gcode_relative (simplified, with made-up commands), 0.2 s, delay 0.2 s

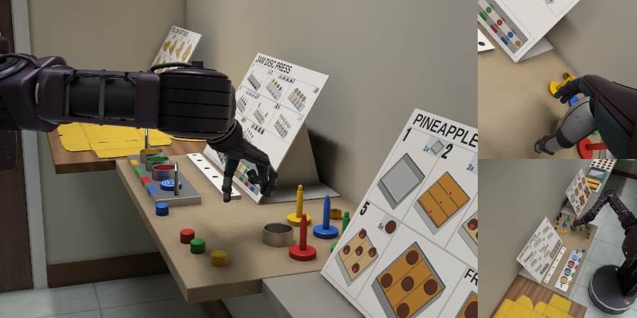R 429 -312 76, 0 0 -100, 94 -33 0, 67, tips 12 -1 105, 20 79 105, 5 79 105, -9 34 55, -18 33 50. Base. Camera -443 -1050 463, 73 63 -27, 66 -75 1

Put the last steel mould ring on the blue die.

G91 G1 X0.2 Y-17.3 Z-7.3 A0.0 B0.5 C-0.5 S67.7
